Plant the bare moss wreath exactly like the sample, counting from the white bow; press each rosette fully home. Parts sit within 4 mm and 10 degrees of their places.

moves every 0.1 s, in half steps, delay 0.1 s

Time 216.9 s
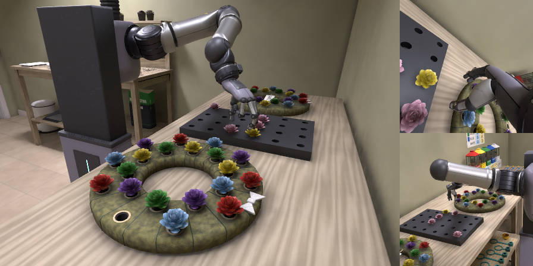C524 R532559397500600499559499419059t512503604i520575606m505575605r492534555e527493484

R548518557502482500500
R534508542502486500500
R519506522
R508506510
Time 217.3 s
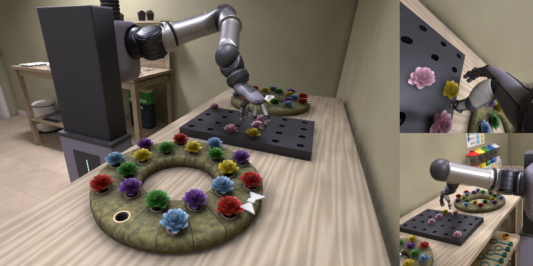C524 R542564409500600500569500428059t512503604i520575606m505575605r492534555e526492492

R500506502
R498502500
hold
hold
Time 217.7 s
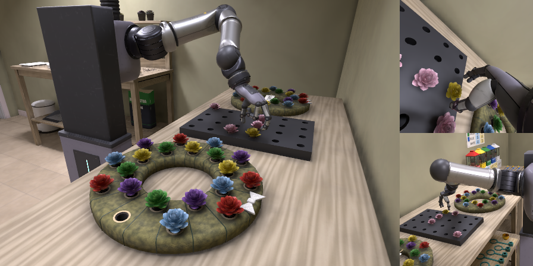C524 R543565409500600500570500428059t512503604i520575606m505575605r492534555e525492492

hold
hold
hold
R498498498
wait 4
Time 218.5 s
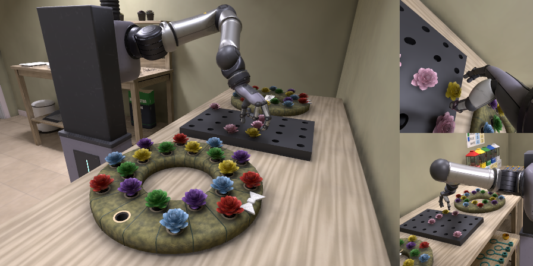C524 R543565409500600500570500428059t512503604i520575606m505575605r492534555e526492492

R499522504t500506500i500497500m500495500
R499540506
R499540506i500497500m500495500
R501524504t500505500i500496500m500495500
Rt500505500m500495500
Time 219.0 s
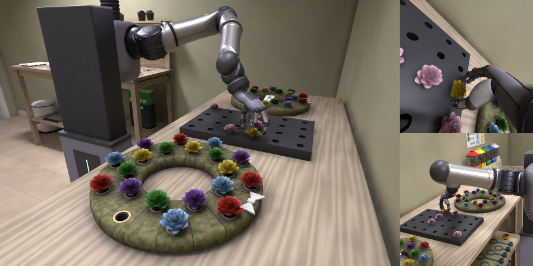C524 R543570410500600500570500428050t513508604i520573606m505570605r492534555e526494491

Ri500496500m500495500
R498498500t500499500i500496500m500499500
Ri500496500
Ri500495500
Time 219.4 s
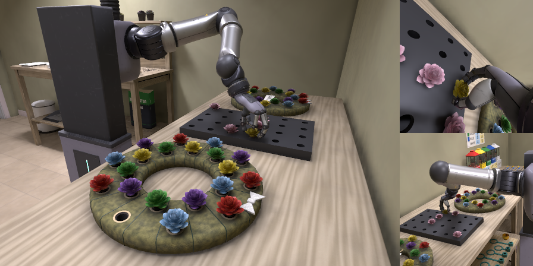C524 R543571410500600500570500428044t513511604i520569606m505567606r492534555e527494491

R498496500i500499500
R498480500t500505500i500498499m500497499r500500499
R496460501t500509499i500497499m500496499r500500497
R493436497498502500500
